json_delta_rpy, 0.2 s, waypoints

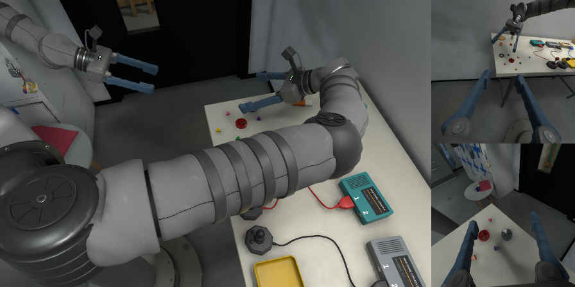R 609 -197 77, -10 83 -55, 99 12 1, 124. L 454 56 144, 46 -79 -41, -87 -50 0, 60. Camera 57 -454 727, 44 33 -84, 53 -84 -5

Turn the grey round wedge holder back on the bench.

{"right": {"position": {"x": 2.9, "y": -9.4, "z": -2.9}, "rotation": {"roll": -0.7, "pitch": 0.1, "yaw": -1.6}}}
